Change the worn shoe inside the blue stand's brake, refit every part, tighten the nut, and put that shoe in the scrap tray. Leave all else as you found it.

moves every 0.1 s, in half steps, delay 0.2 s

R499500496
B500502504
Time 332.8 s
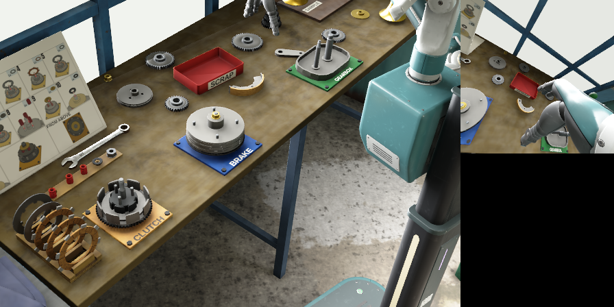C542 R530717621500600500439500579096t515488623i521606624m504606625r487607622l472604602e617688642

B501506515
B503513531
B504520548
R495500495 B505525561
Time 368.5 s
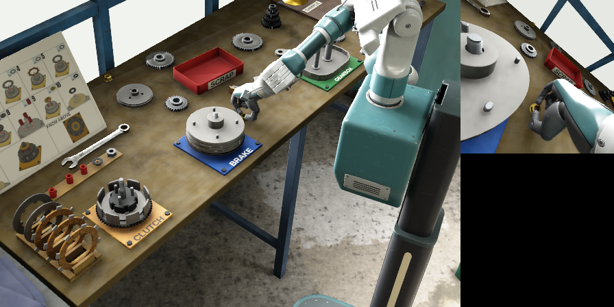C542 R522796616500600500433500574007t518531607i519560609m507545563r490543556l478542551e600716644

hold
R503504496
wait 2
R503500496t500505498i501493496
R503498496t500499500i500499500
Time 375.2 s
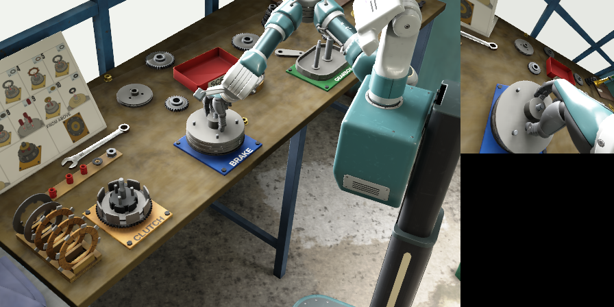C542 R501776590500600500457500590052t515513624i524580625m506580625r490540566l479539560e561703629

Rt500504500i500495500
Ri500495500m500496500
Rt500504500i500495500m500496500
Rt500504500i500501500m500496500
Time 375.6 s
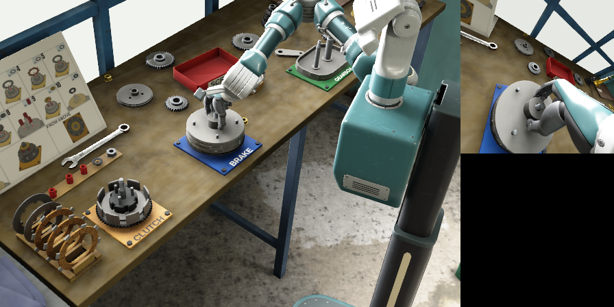C542 R501776590500600500457500591042t515518624i524575625m506575625r490540566l479539560e561703629

Rt500499500i500501500m500496500
Rt500508499i499495499m500497499r500500499l500500499
Rt502524494i499486498m500490497r500500497l500500498
Rt503538487i498480495m500483494l500500497
Rt504541484i498479494m500481493r500500497l501500497
Rt504541484i497477494m499480493r500500497
Rt505541484r500500497l501501497
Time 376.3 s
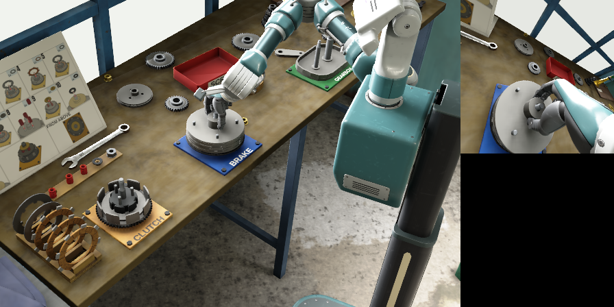C542 R501776590500600500457500590037t515521624i524574625m506572625r490540564l479539557e561703629

Rr500500497
Ri498477493m500480492r500500497l500500498
R500496498r500500497l500500498
R500484498
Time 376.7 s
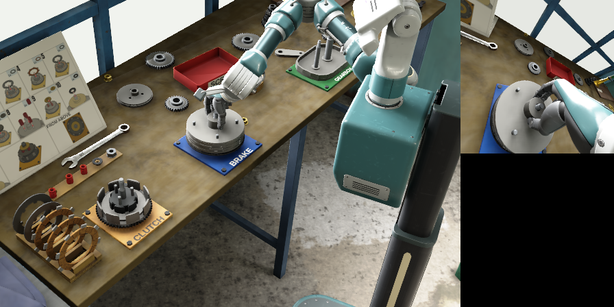C542 R501776590500600500457500590037t514521624i523573626m505572625r491540560l479540554e561703629

R500466498
R501446496r499501499l500501499
R501428496
R501408496
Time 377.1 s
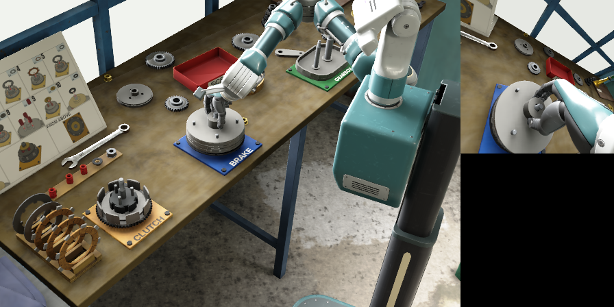C542 R501774590501600500457501590037t515521624i524573625m506572625r491540558l479540553e562701629

R498400498r500501499l500501499
R493388493e516450491
R483394484e503450482
R448430461r500501499e463466460
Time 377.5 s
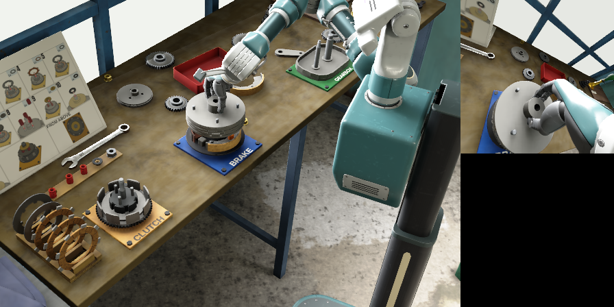C542 R501757590500600500457500590037t515521624i524573625m506572625r490541557l478541551e566693628

R414482439e420492438
R392526424e399514423
R391540424e401526420
R398550427e410536417
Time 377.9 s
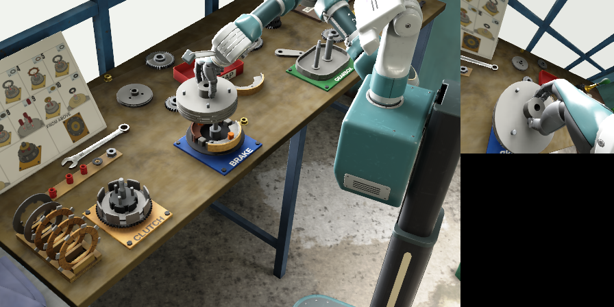C542 R489748582501600500457501590037t515521624i524573625m506572625r490542556l478542551e553690617

R405556433e417544415
R410568438e427554416
R421580444e436562420
R450590464e456562445
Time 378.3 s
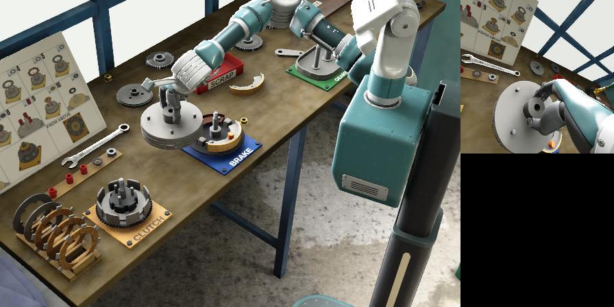C542 R468760567501600500457501590037t515521624i524573625m506572625r490542556l478542551e536698600

R481590484e473556470
R500570500e487544491
R504546503e491532494
R504526501e494522497
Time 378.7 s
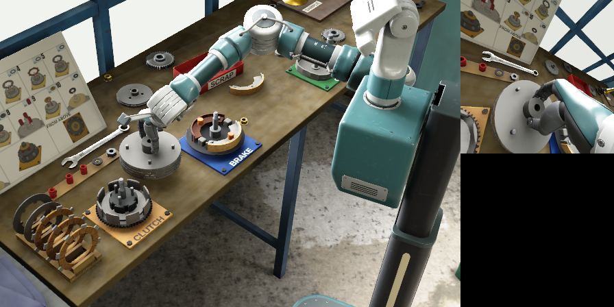C542 R459779561501600500458501591037t516521625i524573625m506571625r490542556l478542551e529709592

R502516498e495514495
Re498504498
R502498498
hold
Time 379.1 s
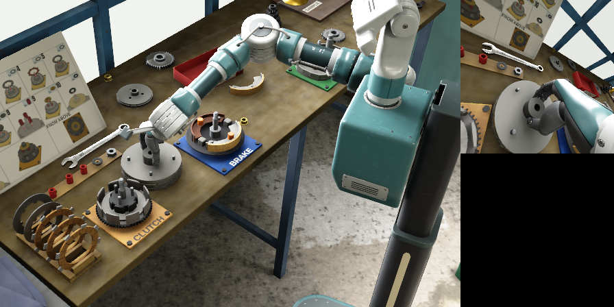C542 R459785561500600500458500591036t516521624i524573625m505571625r490542556l478542551e529712592

hold
R502500498
R502502498
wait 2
R502504498t501522494i498488497m500490497
R502500498t500501500i500500501m500499500
R502498498t500499500i500501500m500501500
Rt500499500i500502500m500502500
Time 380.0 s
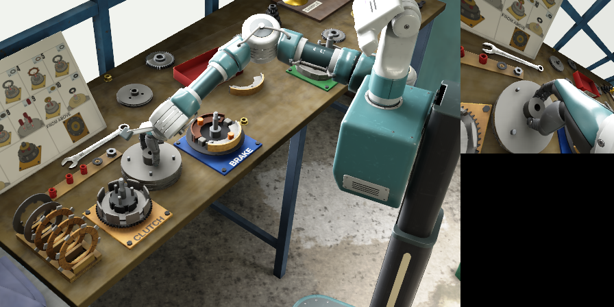C542 R459785561500600500457500591038t516520624i524574626m505572625r490542556l478542551e529712592

Rt500499500m500502500
Rt500498500i500502500m500502500
Rt500492499i500507500m500508500r500500503l500500502
Rt499490499i500511499m500511500r500499504l500499503
Rt499493500i500508500m501508500r500498508l501498506
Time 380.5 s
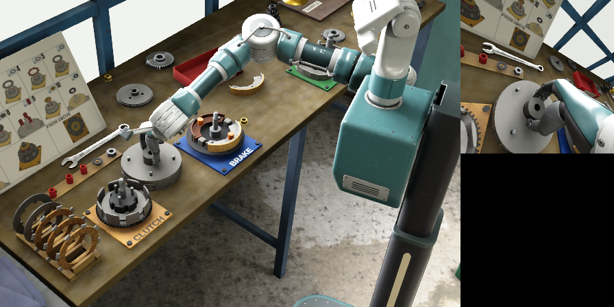C542 R459785561500600500457501591046t516515625i524578626m505576625r490542557l478542551e529712592

Ri500503500
R502492498l500500503
R502476498t500501500r500500502l500500502
R500460498r500500502l500500502
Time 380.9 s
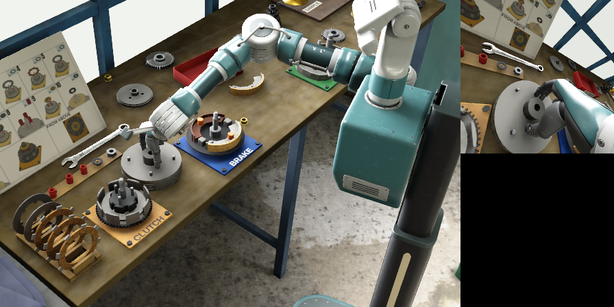C542 R459785561500600500457501591061t515508624i524585626m506584625r490540564l479540557e529712592

R500456498
R500464498
R502480498l500499501
hold
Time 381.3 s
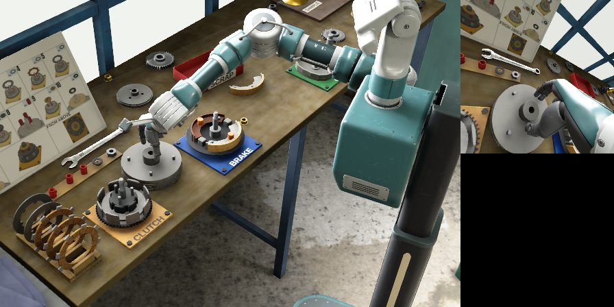C542 R459777561500600500458500591060t515509624i524585626m506584625r490540566l479540559e530708593

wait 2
Ri499500500
Rt500496501i498505501m499489496
Rt500488501i495513501m498471482
Rt500482500i493518499m499464464
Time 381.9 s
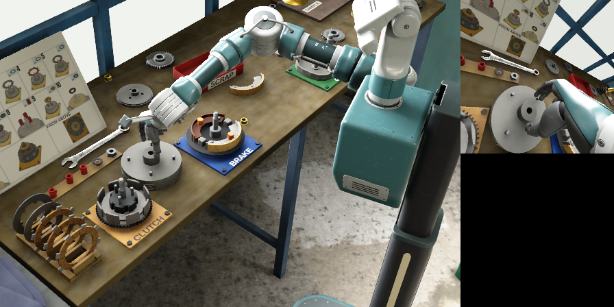C542 R459776561500600500457501591061t515508625i523586626m506582624r490540566l478539560e530707593

Rt500483498i493514497m501474459
Rm501488472
hold
Rm500498493
